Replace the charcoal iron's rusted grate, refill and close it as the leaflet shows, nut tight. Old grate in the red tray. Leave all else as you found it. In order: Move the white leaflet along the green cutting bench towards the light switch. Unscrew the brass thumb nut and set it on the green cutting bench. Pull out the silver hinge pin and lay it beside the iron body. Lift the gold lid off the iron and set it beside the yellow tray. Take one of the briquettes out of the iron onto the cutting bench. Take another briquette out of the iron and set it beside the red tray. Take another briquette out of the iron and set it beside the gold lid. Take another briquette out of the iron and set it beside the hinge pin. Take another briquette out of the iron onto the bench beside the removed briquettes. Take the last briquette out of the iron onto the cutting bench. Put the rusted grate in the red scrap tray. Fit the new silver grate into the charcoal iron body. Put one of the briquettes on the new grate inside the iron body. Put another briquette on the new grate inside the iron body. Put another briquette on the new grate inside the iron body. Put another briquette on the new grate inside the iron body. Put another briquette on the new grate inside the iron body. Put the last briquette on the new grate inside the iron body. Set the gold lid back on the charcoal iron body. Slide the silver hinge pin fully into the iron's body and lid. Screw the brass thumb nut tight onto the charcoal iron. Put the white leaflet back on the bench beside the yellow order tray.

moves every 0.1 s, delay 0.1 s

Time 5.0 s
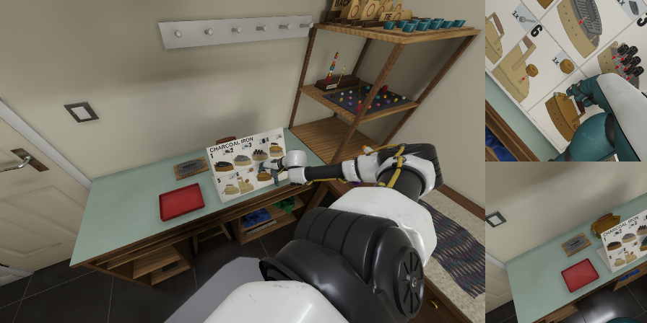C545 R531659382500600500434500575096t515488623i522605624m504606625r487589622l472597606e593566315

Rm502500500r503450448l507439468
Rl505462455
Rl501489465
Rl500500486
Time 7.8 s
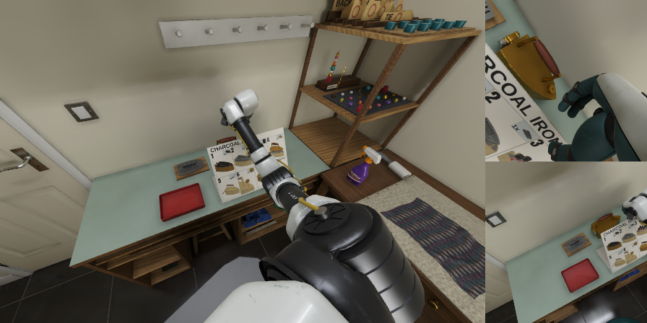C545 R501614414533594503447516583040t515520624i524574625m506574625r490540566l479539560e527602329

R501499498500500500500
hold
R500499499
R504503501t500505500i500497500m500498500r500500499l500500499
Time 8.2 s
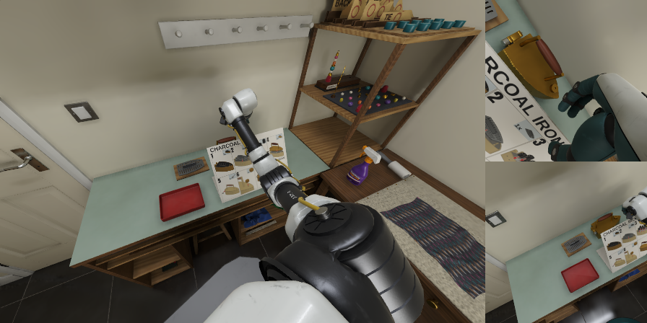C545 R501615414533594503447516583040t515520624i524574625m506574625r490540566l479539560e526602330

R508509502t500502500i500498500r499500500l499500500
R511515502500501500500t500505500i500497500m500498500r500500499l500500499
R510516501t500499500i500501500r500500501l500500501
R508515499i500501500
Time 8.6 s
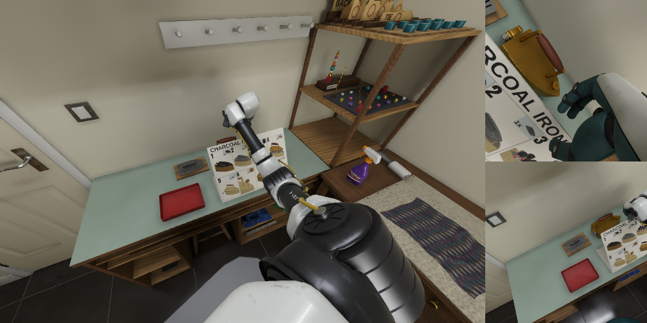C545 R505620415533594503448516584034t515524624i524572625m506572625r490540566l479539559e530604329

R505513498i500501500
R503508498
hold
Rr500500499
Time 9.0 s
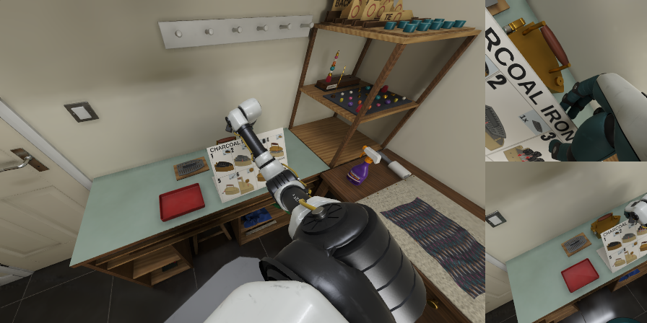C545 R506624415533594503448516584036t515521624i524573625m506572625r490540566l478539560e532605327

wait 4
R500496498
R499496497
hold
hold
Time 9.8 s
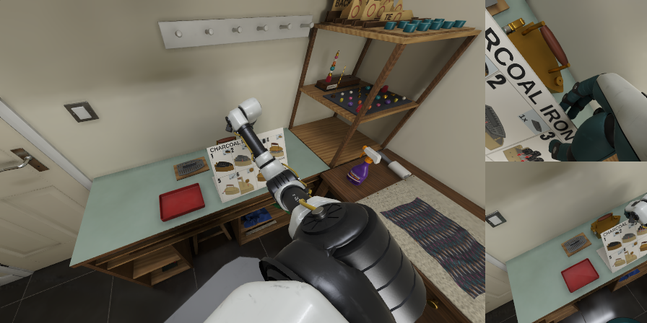C545 R506623415533594503448516584036t515521624i524573625m506572625r490540566l478539560e532605327

hold
Rt500505500i500495500m500496500
hold
Ri500495500m500496500
Rt500504500i500495500m500496500
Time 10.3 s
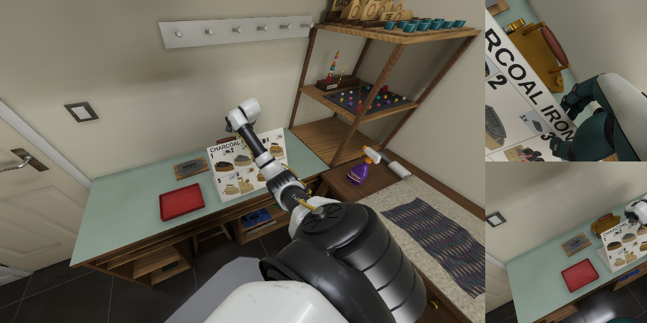C545 R506623415533594503448516584027t515526624i524568625m506568625r490540566l478539560e532605327

Rt500504500i500495500m500496500
Rt500504500i500495500m500496500
Rt500504500i500494500m500496500
Rt500504500i500494500m500496500
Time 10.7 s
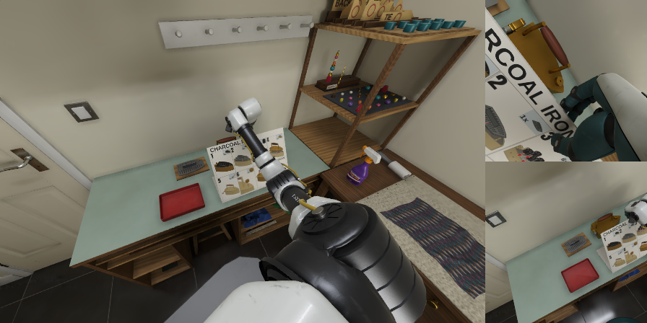C545 R506623415533594503448516584017t515531624i524561626m506563625r490540566l478539560e532605327

Rt500504500i500494500m500496500
Rt500504500i500494500m500496500
Rt500504500i500494500m500496500
Rt500504500i500494499m500496500
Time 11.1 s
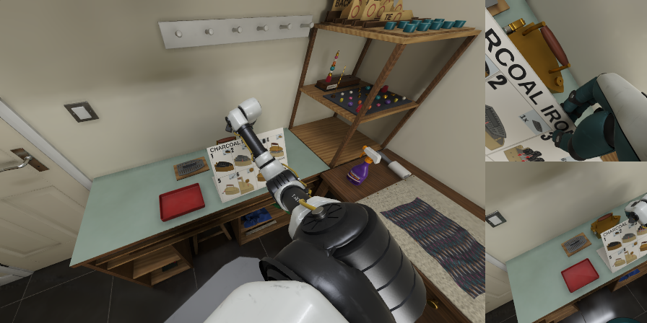C545 R506623415533594503448516584006t515535624i524555626m506558625r490540566l478539560e532605327

Rt500504500i500499499m500495500
Rt499500500m500495500
Rm500495500
Rt500505499i499496499m500499499l500500499
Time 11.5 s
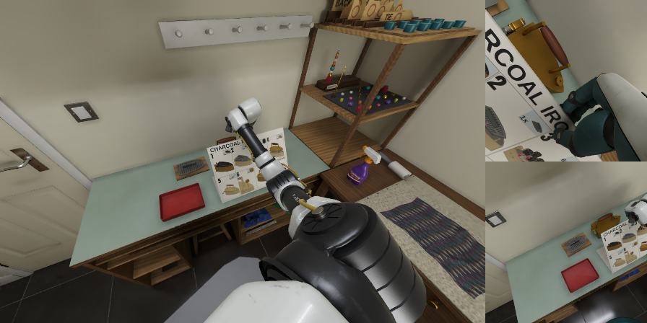C545 R506623415533594503448516584003t515537625i524554625m506554626r490540566l478539560e532605327

Rt501514496i498493498m500497497r500500498l500500498
Rt502520492i497490496m500494495r500500497l501500497
Rt502519492i497489496m499491495r500500497
Ri497488496r500500497l501501497
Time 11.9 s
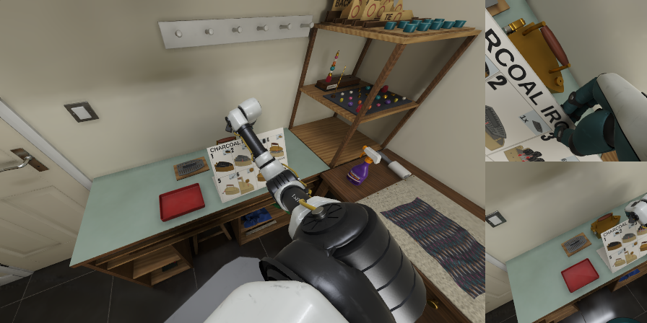C545 R506624415533594503448516584000t515540624i524554625m506554625r490540563l479539557e532605327

Rr500500497
Rr500500497l500500498
Ri498489495r500500497l500500498
hold
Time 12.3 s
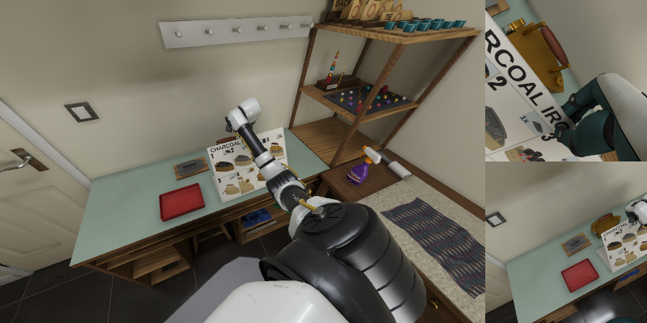C545 R506623415533594503448516584000t515540624i523553626m505553624r490540560l479540554e532605327

R502495495500500500500r500501497l500501498
R505491488500501500500
R509486480500502500500
R512483473500503500500r499501499l500501498
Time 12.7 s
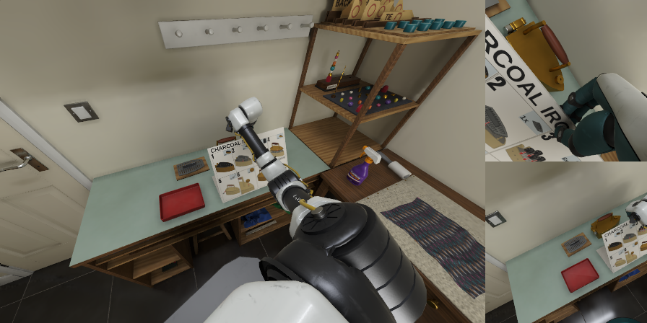C545 R508621411533594502449516585000t515540624i524553625m505553624r490541557l478541552e536606326

R513481469500504500500
R514482467500505500500
R513480469500504500500m500493497r500502499
R510476475500503500500
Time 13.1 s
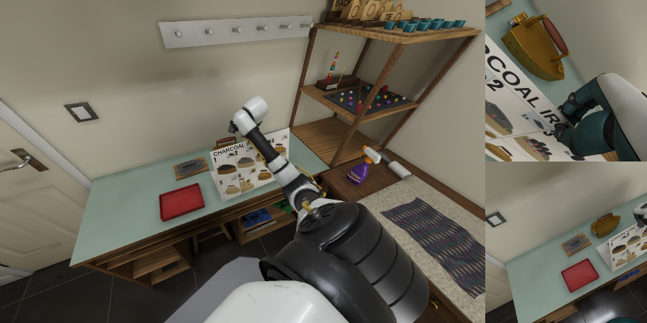C545 R513616400534594501454516587000t515540624i524552625m505553624r490542556l478542551e548606324

R506473484500502500500
R503475491
R501481495
hold
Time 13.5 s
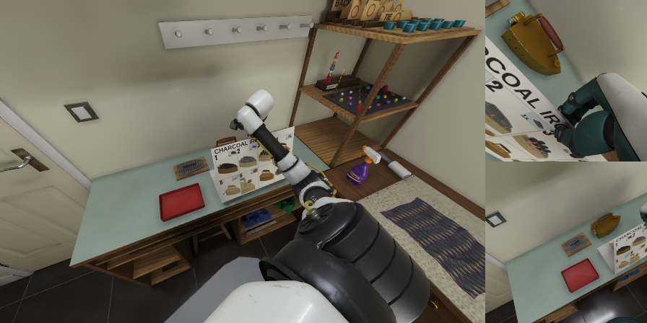C545 R514607396533594500455516588000t515540624i524552625m505553625r490543556l478542551e553602325

hold
hold
R491496499500503500500
R481494499500506500500
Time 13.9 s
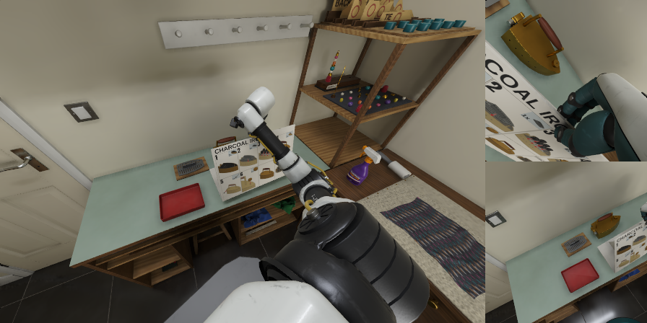C545 R514607396534594500456516588000t515539624i524552625m505553625r490543556l478542551e551603326

R466493499500509500500
R456491498500511499500
R449490498500513499500
R447489497500514499500
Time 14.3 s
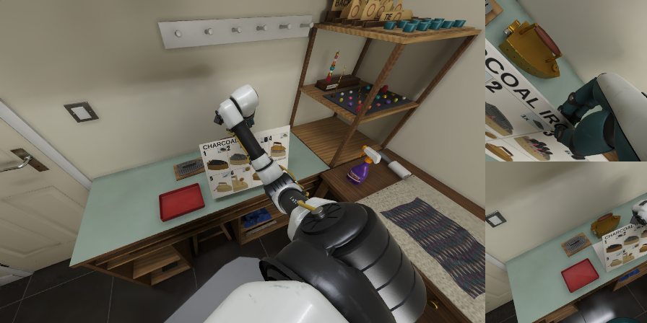C545 R500604395533594495469516594000t515540624i524552625m505553625r490543556l478542551e522607325

R447489497500514500500
R449489497500514500500
R452489498500514500500
R456490498500513499500
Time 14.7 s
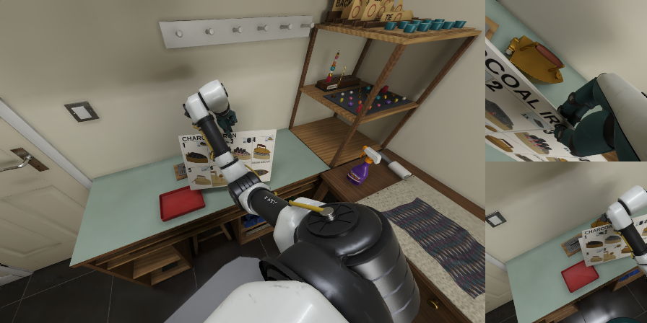C545 R481601395532594488487517598000t515539624i524552625m505553625r490543556l478542551e497600323

R465492498501510500500
R475494498501506500500
R488496498
Rt503518493i497489496
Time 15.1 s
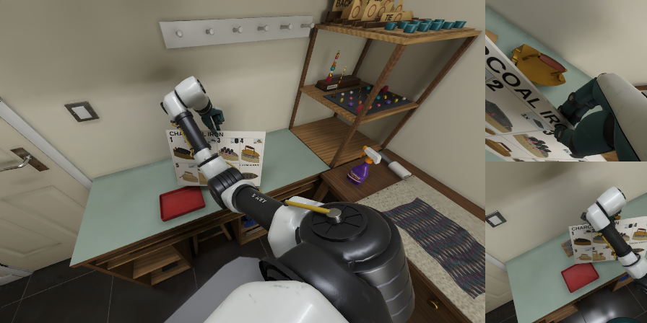C545 R470600395531594486497516599000t515540624i524552625m505553625r490543556l478542551e488595321

hold
hold
hold
hold
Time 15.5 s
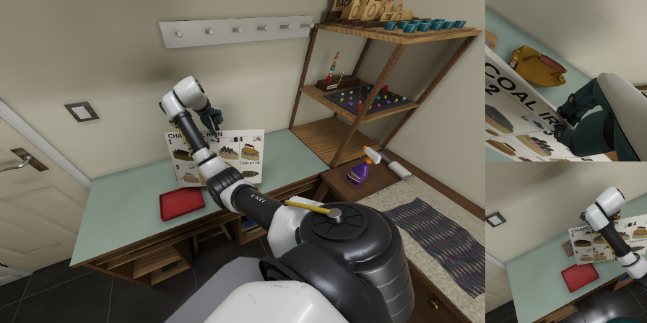C545 R470600395531594486496516599000t515539624i525551625m505553624r490543556l478542551e487595321

R499497498500501500500 B504503504
B510507510
B518513517
B525519524
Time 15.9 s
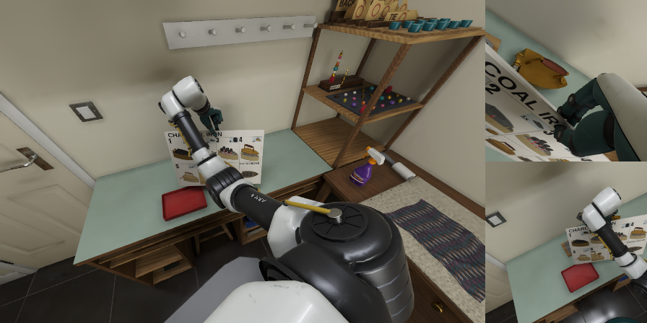C545 R469599395530594486497516599000t515539624i525551625m505552624r490543556l478542551e485594321

B532524530
Ri496489495m500494497 B536528536
B540531540
B543534543
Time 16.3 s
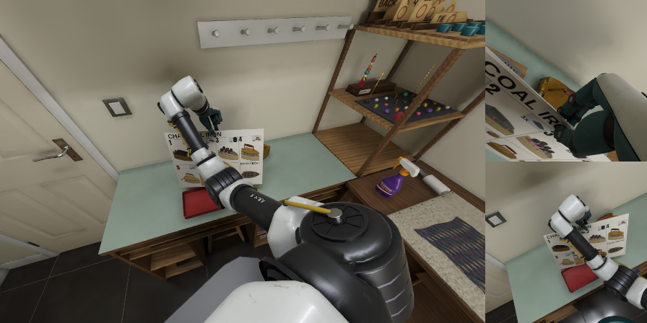C545 R469600394531594485497516599000t515539624i524551625m506552624r490543556l478542551e486594320

B545536545
B546536545
B545535545
B543533542
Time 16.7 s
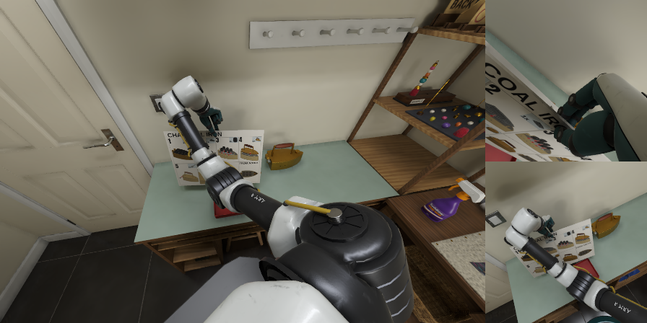C545 R470600394531594485497516599000t515539624i523551625m506552624r490543556l478542551e488594320

R503497498 B540531540
B535527534
B529523529
B523518523
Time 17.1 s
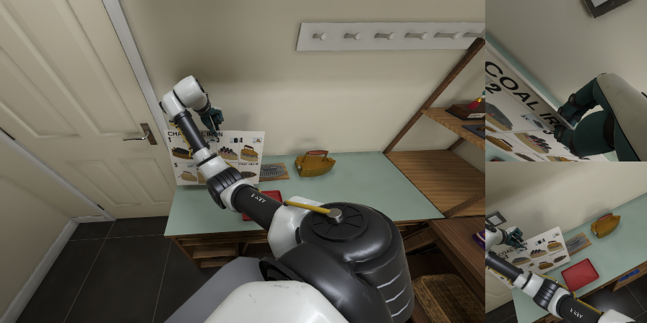C545 R471600394531594485497516599000t515539624i523551625m506553625r490543556l478542551e489595320

B516512517
B509506509
hold
hold
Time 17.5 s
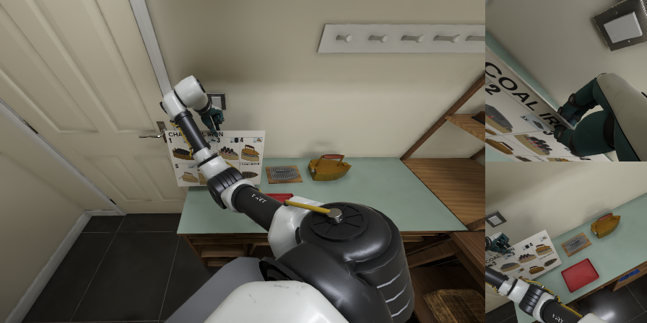C545 R471600394531594485497516599000t515539624i523551625m506553625r490543556l478542551e489595321

hold
hold
hold
R496505499500501500500
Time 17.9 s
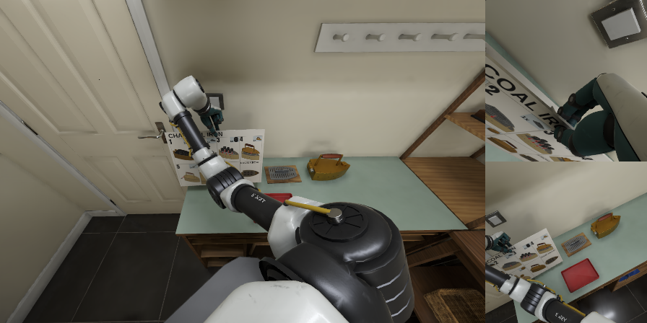C545 R470600395531594485497516599000t515539624i523551625m506552624r490543556l478542551e487594321

R498512498
R499520498500502500500
R498522498500502500500
R497524498500503500500
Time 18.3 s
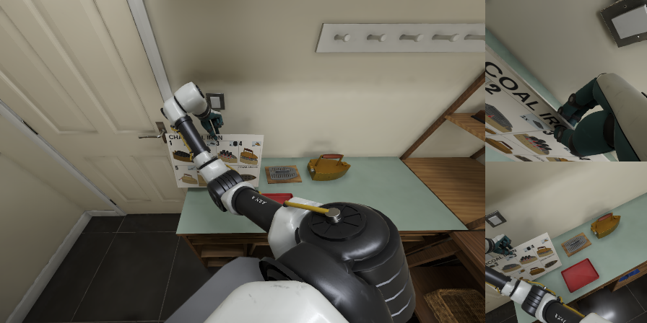C545 R470607395530594484500517599000t515539624i523551625m506553624r490543556l478542551e488597319

R495524499
R495520501501502500500
R495516505m500495498
R496509512
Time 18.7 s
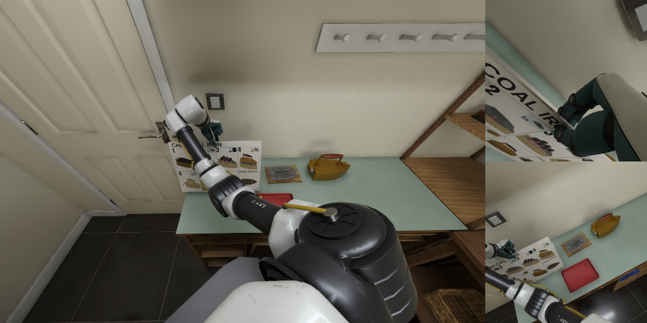C545 R468616395530594484502516599000t515539624i523551625m506553624r490543556l478542551e489600317

R498506517
R500503517
R500502514
R500500507
